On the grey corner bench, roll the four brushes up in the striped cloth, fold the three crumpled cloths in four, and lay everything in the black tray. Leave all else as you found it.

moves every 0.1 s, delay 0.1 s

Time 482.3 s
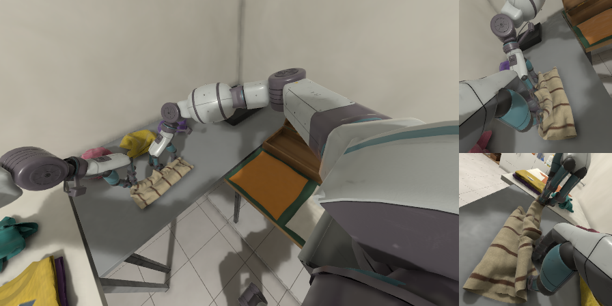C548 R422648364500600500426500432037t521529653i530587655m506587654e545562373 L405627325500600500461500408000t521452653i530438655m507442653e352543200 E455548

hold
hold
R500500500
R501498500t501500501
R501495500
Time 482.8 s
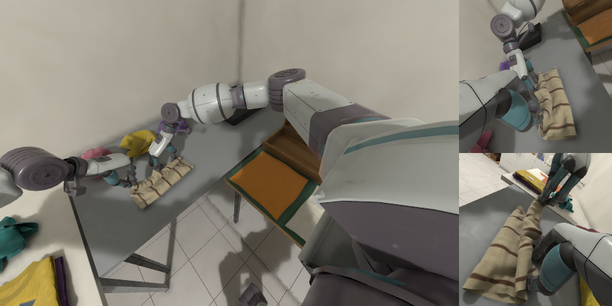C548 R422648364500600500426500432037t521529653i530587655m506587654e545562373 L405627325500600500461500408000t521452653i530438655m507442653e352543200 E455548

R502493499500500499500
R504495497
R505500496t500500499
R504504497
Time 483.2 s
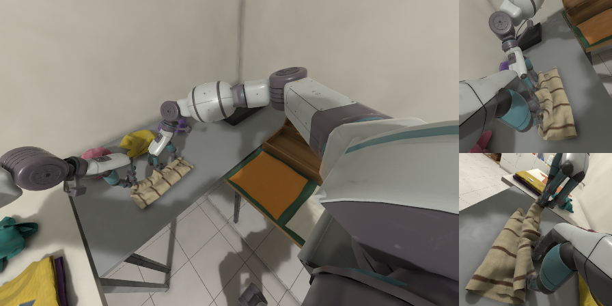C548 R424646363501600500426501432038t522529654i530587655m506587654e547561374 L405627325500600500460500408000t521452653i530438655m507442653e352543200 E455548

R502505499
R500505500
R500504500
hold
